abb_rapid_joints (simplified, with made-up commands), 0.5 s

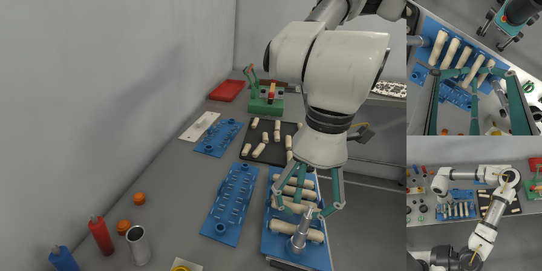R joints 119 34 -115 115 -79 75 160, 431 -73 62, 0 -5 -100, -8 100 -5, 22, tips 0 -18 199, 14 9 199, -14 9 198. Torso joints 259. Base. Camera 488 263 414, 35 -78 -52, -92 -40 -2
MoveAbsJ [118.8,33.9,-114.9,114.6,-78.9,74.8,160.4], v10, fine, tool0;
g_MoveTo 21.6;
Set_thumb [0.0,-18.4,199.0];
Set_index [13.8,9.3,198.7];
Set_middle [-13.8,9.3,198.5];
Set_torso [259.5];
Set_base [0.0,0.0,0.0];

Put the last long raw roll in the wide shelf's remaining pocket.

MoveAbsJ [117.8,33.9,-115.5,115.1,-80.5,73.7,161.5], v20, fine, tool0;
g_MoveTo 7.2;
Set_thumb [0.0,-14.2,198.4];
Set_index [11.1,6.5,197.7];
Set_middle [-10.8,6.3,198.1];
Set_base [0.1,-0.1,0.0];
